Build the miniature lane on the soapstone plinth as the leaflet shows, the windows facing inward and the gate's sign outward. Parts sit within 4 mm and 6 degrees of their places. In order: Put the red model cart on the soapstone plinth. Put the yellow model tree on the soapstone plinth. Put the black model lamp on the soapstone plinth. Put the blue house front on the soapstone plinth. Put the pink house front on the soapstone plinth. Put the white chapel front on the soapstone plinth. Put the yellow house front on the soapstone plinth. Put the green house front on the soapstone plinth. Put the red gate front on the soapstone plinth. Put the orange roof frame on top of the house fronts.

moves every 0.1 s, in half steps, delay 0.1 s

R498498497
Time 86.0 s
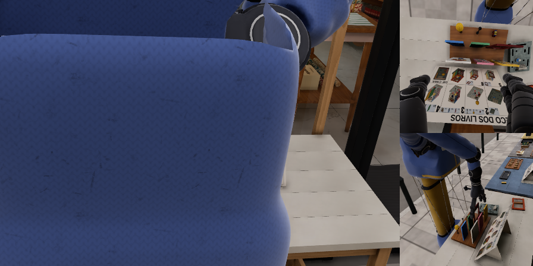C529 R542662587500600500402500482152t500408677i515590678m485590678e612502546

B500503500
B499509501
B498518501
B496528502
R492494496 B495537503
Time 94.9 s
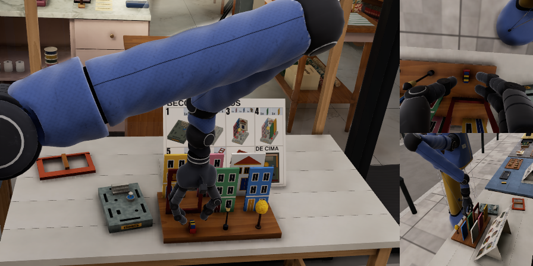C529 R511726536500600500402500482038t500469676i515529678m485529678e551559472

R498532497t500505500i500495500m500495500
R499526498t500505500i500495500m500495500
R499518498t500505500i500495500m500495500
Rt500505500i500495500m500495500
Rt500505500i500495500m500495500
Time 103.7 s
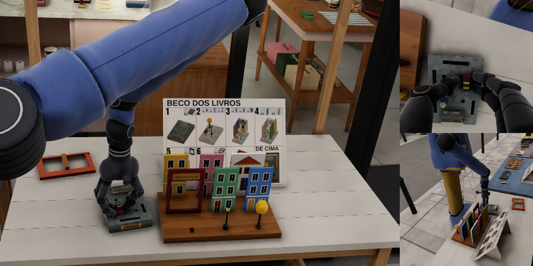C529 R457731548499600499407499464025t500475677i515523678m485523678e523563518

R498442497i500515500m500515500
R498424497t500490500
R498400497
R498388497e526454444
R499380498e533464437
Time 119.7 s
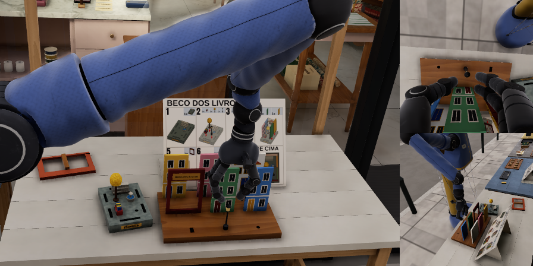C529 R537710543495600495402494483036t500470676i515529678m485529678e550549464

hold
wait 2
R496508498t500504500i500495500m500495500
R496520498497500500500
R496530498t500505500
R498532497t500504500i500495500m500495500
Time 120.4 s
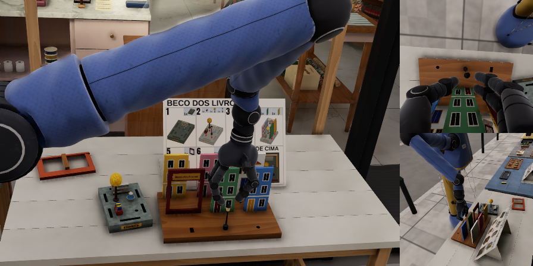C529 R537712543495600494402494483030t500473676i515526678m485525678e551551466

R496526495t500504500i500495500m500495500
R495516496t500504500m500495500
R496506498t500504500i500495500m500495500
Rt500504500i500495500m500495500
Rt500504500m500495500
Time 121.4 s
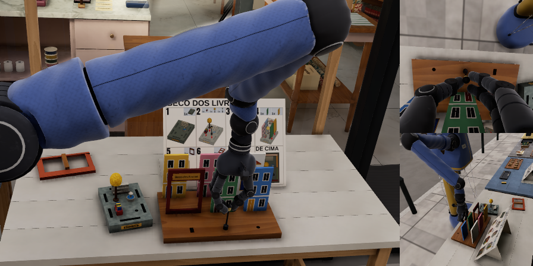C529 R536719542495600494402494483006t500484676i515513678m485512678e553557467

Rt500502499i500497499m500499499
Rt500505497i500495497m500498498
Rt500509496i500493497m500497497
Rt500508497
hold
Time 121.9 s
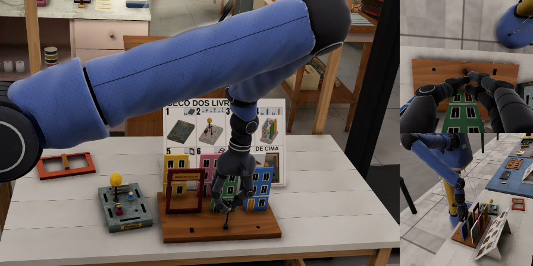C529 R536719543495600494402494483001t500486675i515512678m485507676e553557467

Ri500493498m500499500
Rt500505498i500492497m500504502
hold
Rm500504502
Rm500503501
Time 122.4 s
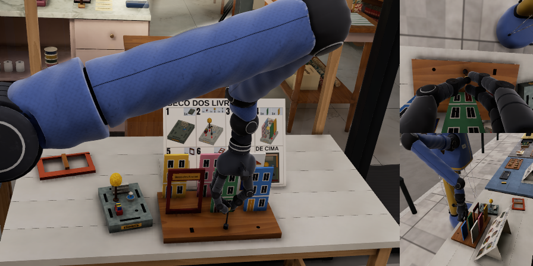C529 R536719542495600494402494483001t500487675i515513678m485509677e553557467

hold
Rm500501501
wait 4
R498484497e497492502
R498474497
R498468497
R498474497
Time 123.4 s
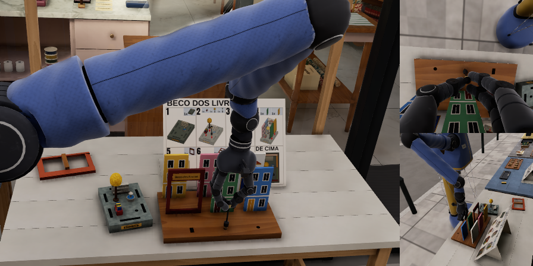C529 R536716542495600494402494483002t500487675i515513678m485511678e552554467

R500482497
hold
hold
hold
hold
R495482496
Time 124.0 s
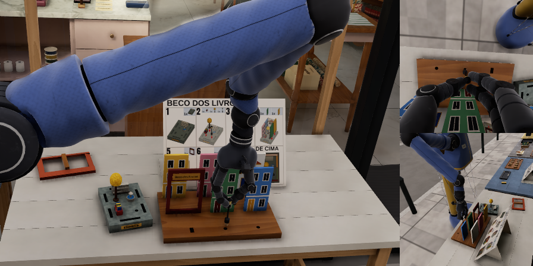C529 R536713542495600494402494483002t500487675i515513678m485511678e551552466

R488468494
R463462487500496500500
R433466479500494500500
R407468474500494500500e493484500
R390468474498492501500e491488509
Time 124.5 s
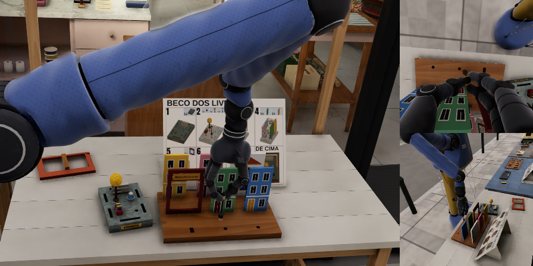C529 R529707540495600494402494481002t500487675i515513678m485511678e549547464

R377464483498490501500e491496519
R372462494498490501500e492506530
R378464512498492501500e490512544
R382464524497492502500
R397470535497492502500e484524563
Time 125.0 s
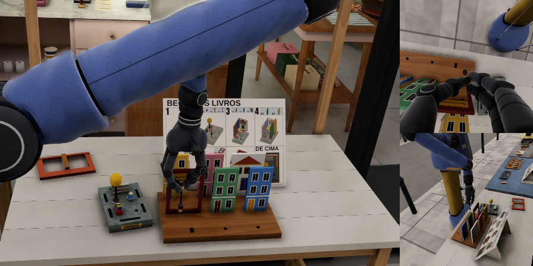C529 R498698538496600493404494473002t500487675i515513678m485511678e546544470

R416474541498494501500e479514562
R427478543498494501500e465492565
R434498543e443470578
R441524541500496503500e422458591
R450542534501496502500e419462589
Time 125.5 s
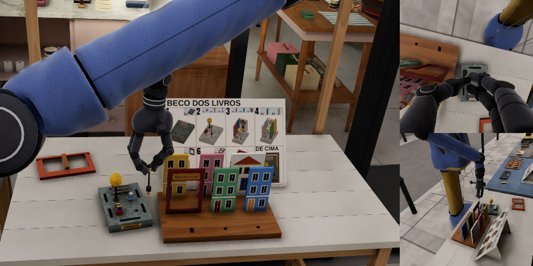C529 R476694548497599491406494468002t500487675i515513678m485511678e536542489

R468556521501496502500e449500569
R487564509e482534547
R500558503
R502542499
R500524497
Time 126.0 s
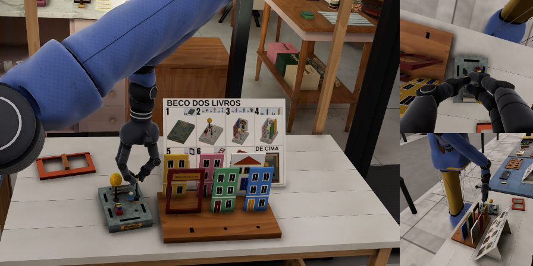C529 R469709554497599490406493465002t500487675i515513678m485511678e522541507

R498512497
R496502498
R499500498
hold
R500498497
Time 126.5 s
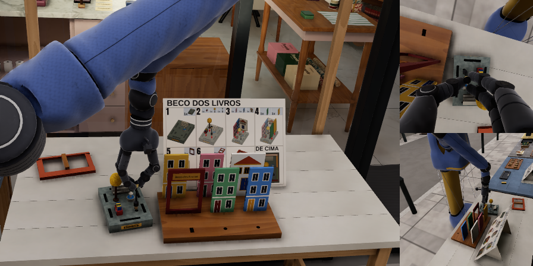C529 R468712554496599490406493465002t500487675i515513678m485511678e522544509

hold
hold
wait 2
R499500496
R501502494
R499502496
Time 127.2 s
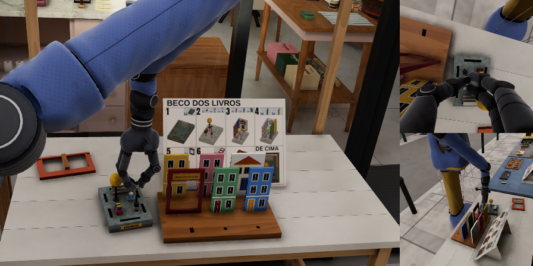C529 R469713553496599490406493466002t500487675i515513678m485511678e522544509

R499500498
R499500498
R499500498
R498502497
R498502497
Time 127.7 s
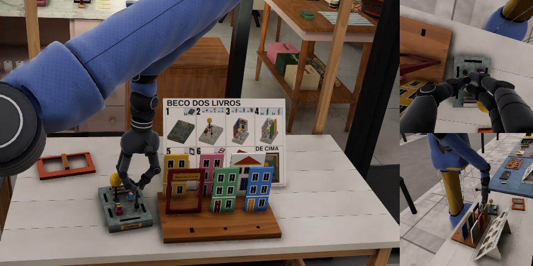C529 R469714553496599490406493466002t500487675i515513678m485511678e522545509

R499504498
R499504498
R499506498
R498508497
R498506497
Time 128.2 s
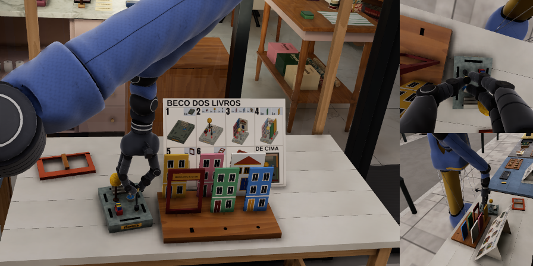C529 R469716553496599490406493466002t500487675i515513678m485511678e522546510

hold
hold
Ri500493498
Rt500502499i500497499
Rt500499500i500501500
Rt500498500i500502500m500502500
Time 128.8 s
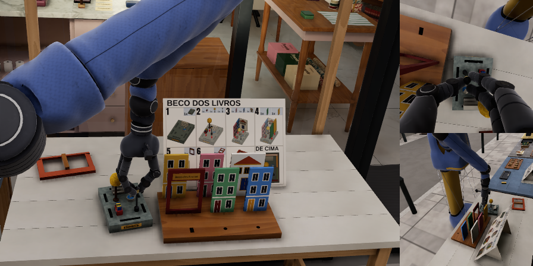C529 R469717553496599491406493466002t500487675i515513678m485511678e522547511

Rt500497500i500503500m500504500
Rt500496500i500504500m500505500
Rt500492501i500507500m500510500
Rt500494501i500505500
hold
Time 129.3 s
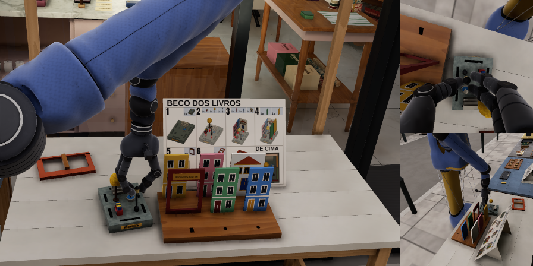C529 R469717553496599490406493466013t500482676i515518678m485516678e522547511

Rt500498500
Ri500501500
Rt500499500
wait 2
R499480498t500495501i500505500m500505500
R499460498t500495500
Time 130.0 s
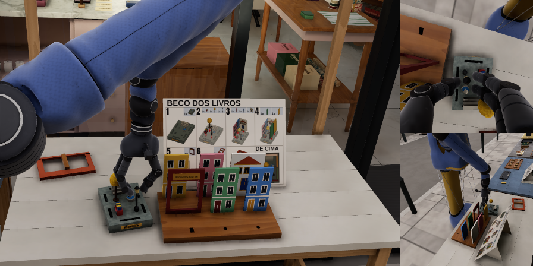C529 R469717553496599490406493466022t500477676i515522678m485522678e522547511

R498438497
R502420496500502500500
R514404499500508500500
R530398500500516500500
R558414505500534497500e550488419
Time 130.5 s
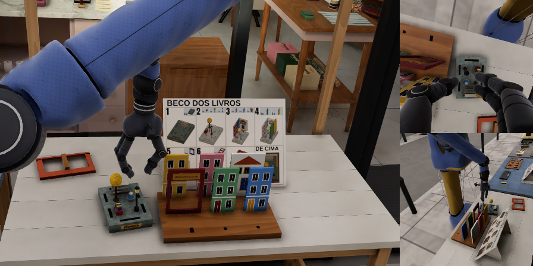C529 R471698554495600492405493469032t500472676i515526678m485527678e526538500

R589440510500550497500e546496424
R614466511500562497500e532490435
R628482513502572496500e534502438
R633492513501576494500e542524442
R635494513503576493500e541534448
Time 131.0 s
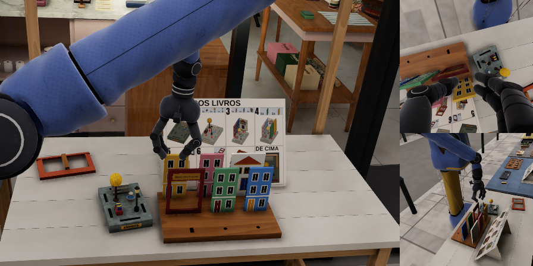C529 R498686557493600496402494521032t500472676i515526678m485527678e537534479

R633494513503574493500e534532458
R634494511500576493500e530530466
R634494511500576493500e524532478
R631494514500574493500e521534485
R621496514500568493500e516534495
